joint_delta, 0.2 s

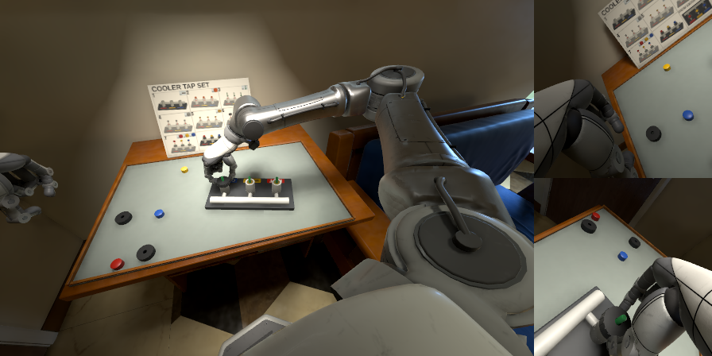R joints 81 67 -79 123 95 -44 -5, 565 -116 90, 0 -2 -100, 23 97 -2, 21, tips 14 25 134, 17 76 135, 7 47 75, -10 43 67. L joints 79 85 -56 120 -95 70 -137, 528 237 225, 0 0 -100, -97 26 0, 15, tips 16 -28 122, 18 -73 123, 7 -47 80, -11 -44 71. Torso joints 625. Base. Camera 127 -39 507, 62 -35 -70, -49 -87 0

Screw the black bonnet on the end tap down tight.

R443508508573212472890485t501517496i502483496m500500497r500500497 L495500497504493495504501t500500500i500500500m500500500r500500500 T506 B500500500
